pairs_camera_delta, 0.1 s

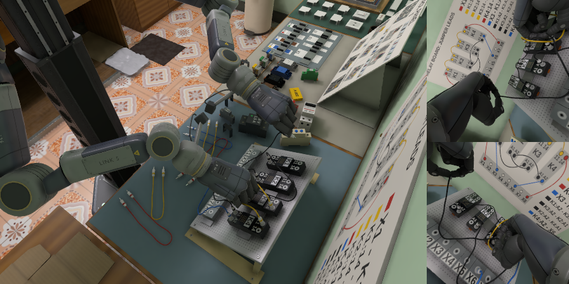R 72 127 685, 34 63 70, 87 8 -49, 0, tips 18 38 104, 20 50 105, 7 44 69, -10 41 62, -21 40 56. L 189 -21 730, 65 58 49, -33 -37 87, 0, tips 18 -39 107, 19 -50 108, 7 -45 63, -11 -43 56, -22 -42 51. Base. Camera 734, -5 -59 -80

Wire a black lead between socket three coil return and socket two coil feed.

R: position x=-1 y=+0 z=+0 rotation rx=+0.1 ry=-0.2 rz=+0.4 grip=+1 thumb thumb_x=+1 thumb_y=+4 thumb_z=+0 index index_x=+1 index_y=-3 index_z=+0 middle middle_x=+0 middle_y=+0 middle_z=+0 ring ring_x=+0 ring_y=+0 ring_z=+0 little little_x=+0 little_y=+1 little_z=-1 | L: position x=+1 y=+1 z=+0 grip=+1 thumb thumb_x=+0 thumb_y=-10 thumb_z=-6 index index_x=+2 index_y=+10 index_z=-7 middle middle_x=+0 middle_y=+0 middle_z=+0 ring ring_x=+0 ring_y=+0 ring_z=+0 little little_x=+0 little_y=+0 little_z=+0 | base forward=+0 left=+0 turn_left=+0.0
